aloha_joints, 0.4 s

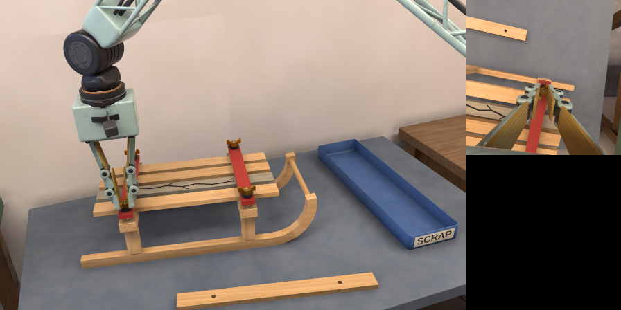R joints -31 47 87 0 46 -121, 783 450 194, 0 0 -100, 46 89 0, 17. Torso joints 146. Base. Camera -97 773 764, 72 -52 -47, -61 -79 -5
[-0.540, 0.820, 1.513, -0.003, 0.808, -2.119, 0.09, 0.146, 0.000, 0.000, 0.000]

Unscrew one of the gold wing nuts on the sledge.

[-0.540, 0.819, 1.513, -0.003, 0.808, -2.800, 0.09, 0.146, 0.000, 0.000, 0.000]
